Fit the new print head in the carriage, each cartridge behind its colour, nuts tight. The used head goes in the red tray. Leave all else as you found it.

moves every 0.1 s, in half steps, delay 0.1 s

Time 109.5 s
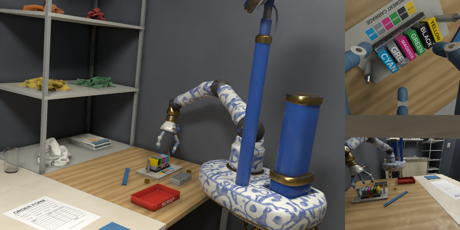C511 R508647740484595474401484504094t500445647i547527646m452528647e570554703

R500520500t500510500i490494500m510494500
R500520500t500504500i496498500m504497500
R500520500t500505500i496498500m504498500
R500520500t500503499i496498499m504498499
R500522500t500507499i491495499m509495499
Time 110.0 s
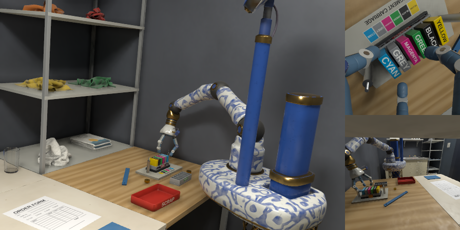C511 R508652740484595473401484504071t500457647i537521647m462522647e569557704

R502522501t500501500i499499500m501500500
R500514500i502501501m499500501
hold
hold
hold
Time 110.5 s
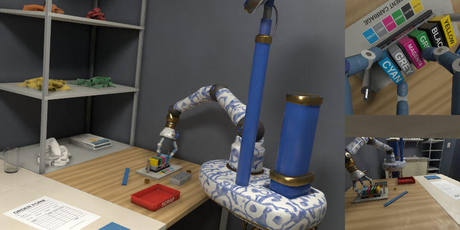C511 R508655740484595473401484504066t500459647i535520647m464520647e569559705

Rt500505500i495497500m505498500
hold
Rt500505500m505497500
Rt500505500i495497500m505497500
Rt500501499i498499499m502499499
Rt500504498i495497498m506497498
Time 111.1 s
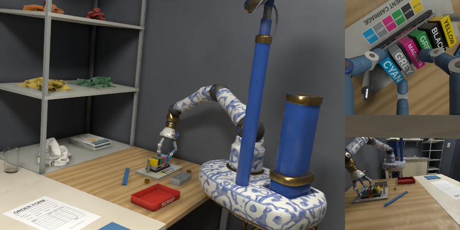C511 R508655740484595473401484504054t500464647i529517647m469518647e569559705

Rt500507498i493496497m508494497
hold
R500490500t500507499i495497499
R500474500m507493498
R503458499
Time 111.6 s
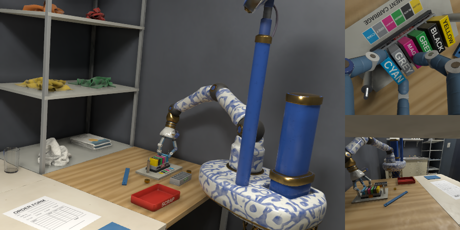C511 R508653740484595473401484504047t500466646i522512644m471519646e569557704

R503452499m507492498
R504442498
R508426491
R526434472
R552468446
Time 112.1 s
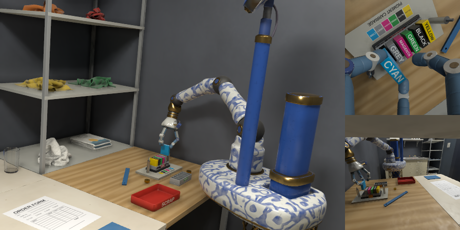C511 R510639739483595474401484504046t500465646i521512644m472519646e571550702

R570502429m505491498
R575520422e560444475
R575528422
R575530422498498499500
R569530428
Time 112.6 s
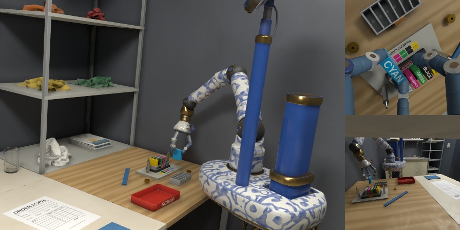C511 R528641720483595474401484504046t500465646i521512644m471518647e585533694

R557532439
R541538460
R520540480
R507532493
R501516498
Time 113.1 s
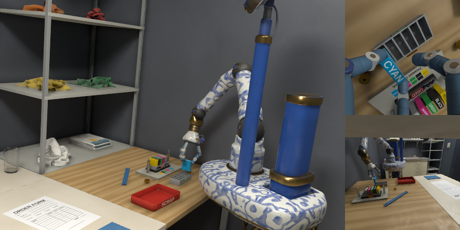C511 R538651709484595473401484503046t500465646i521512644m471518647e591530692

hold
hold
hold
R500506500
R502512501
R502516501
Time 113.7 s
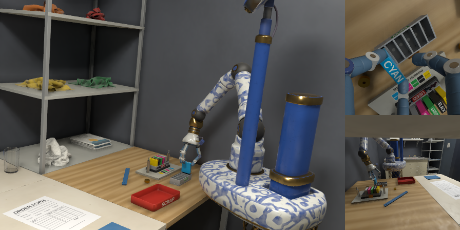C511 R538653708484595473401484503046t500465646i521512644m471518647e591531693

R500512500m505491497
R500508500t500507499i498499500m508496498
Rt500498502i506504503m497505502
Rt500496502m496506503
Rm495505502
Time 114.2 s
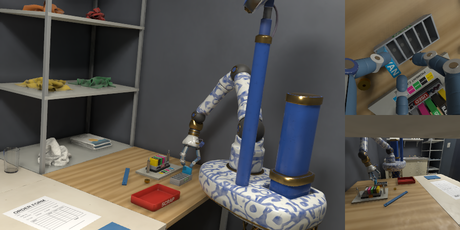C511 R539655709484595473401484503042t500470647i524514646m475515646e590533695

Rt500498500m498502500
hold
R496494502502502501500t500496500i504502500m497501500
R491480506504508501500t500491500i509505500m492504500
R481474514513520499500
R465480525524536499500
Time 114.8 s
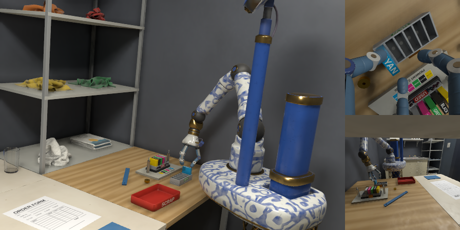C511 R537653710483596476402484507058t500462647i532519647m468518647e589530692

R451488535533548498500
R446490539535554494500
R445490540536556493500
R442490541535556490500
R442490541535554487500
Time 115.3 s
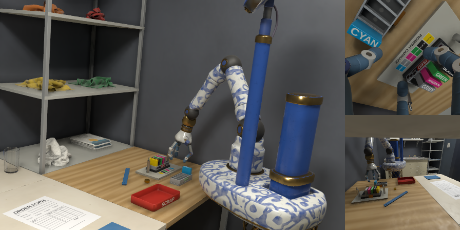C511 R526650719483598508410481540066t500459647i536521647m465520647e572523681

R439488542535554483500
R438488543533556479500
R437488545533556476500
R445492540527550477500
R457496529520536480500
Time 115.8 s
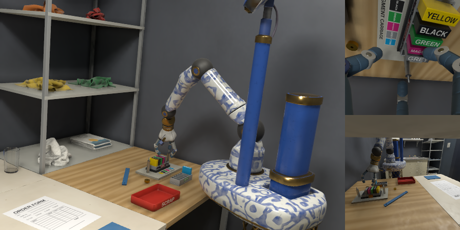C511 R511647731509592537436477573066t500459647i536521647m465520647e538532660

R475502517513522487500
R490502508
hold
R502500501501500498500
hold
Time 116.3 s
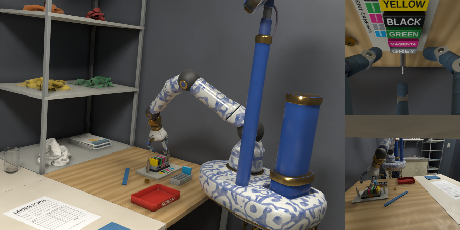C511 R506647735525587543448475582066t500459647i536521647m465520647e528543655

hold
R507512514
R515526529
R515532532
R512530522501502503500
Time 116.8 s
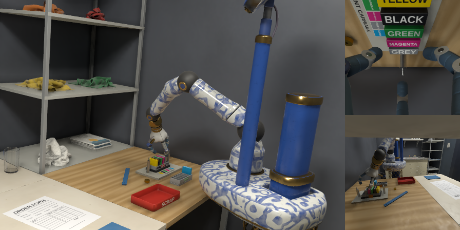C511 R507649738526587543448475582066t500459647i536521647m465520647e527546658

R508526513
R504522508500500500500
R502512504
hold
hold
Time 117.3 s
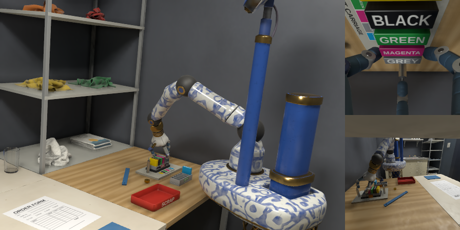C511 R509656742526587543448475582066t500459647i536521647m465520647e526550661

Rt500503500i497498500m502499500
R500500500t500505500i495497500m504498500
Rt500505500
Rt500505500i495497500m504497500
Rt500505500i495497500m504497500
Rt500500499i499499500m504497500
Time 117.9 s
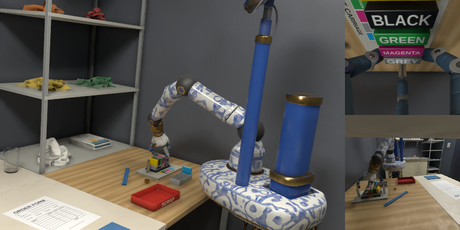C511 R509656742526587543448475582056t500464647i531518647m469518647e526550661

Rt500503499i495496498m503499499
Rt500507498i491494497m506497498
R500496500t500508498i491494497m506497498
R500482500t500509498i492493497m505497498
R500466500t500508498m503498499
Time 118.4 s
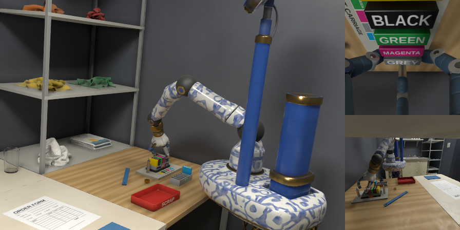C511 R509655741526587543448475582048t500466646i529519647m476514645e526549661

R500456500i492492497
R501452498
R507440493
R515432484
R540450461i493490497
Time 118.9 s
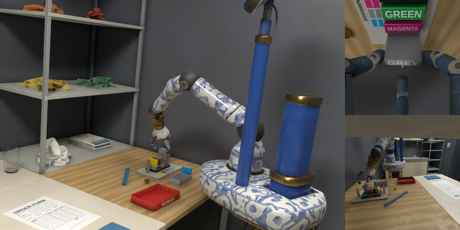C511 R510642741526587543448475582046t500466646i528519646m478513644e531539657

R561478440
R573500426
R575510425500502500500
R575514425
R574514427
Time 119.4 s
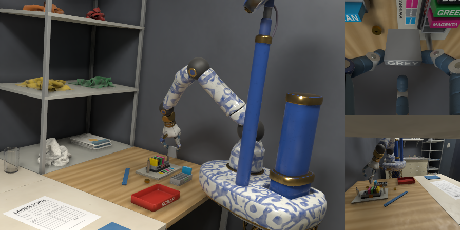C511 R526639724525587543449474582046t500466646i528519646m478513644e537527645

R569516431499502497500
R558520440i494490497
R536532464
R517542485
R504546498
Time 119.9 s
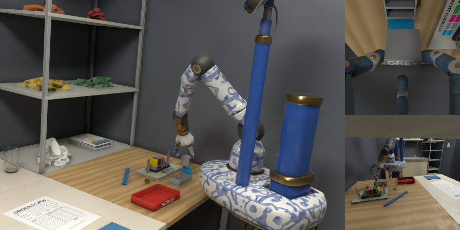C511 R540645710526586543449475582046t500466646i529519646m478513644e536526637

R500540500
R500524500
R500510500
hold
hold
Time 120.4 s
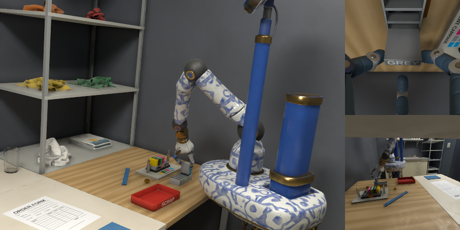C511 R540652710527586543449475582046t500466646i529519646m478513644e532531639

R500498500
hold
R500498500i494489497
R500498500
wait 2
R500506500500502500500
